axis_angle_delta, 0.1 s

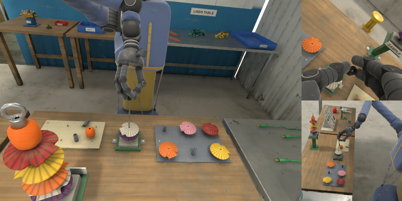R 824 -36 280, 69 5 -72, 46 -80 38, 4, tips 0 -14 176, 15 9 176, -15 17 178. Base. Camera 1361 -14 655, -80 8 -60, 4 100 9

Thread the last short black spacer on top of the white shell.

position: 0.0 0.0 -0.6; gripper: 0.0; thumb: 0.0 0.6 -0.2; index: 0.0 0.0 0.0; middle: 0.0 -1.0 -0.3
base: 0.0 0.0 0.0
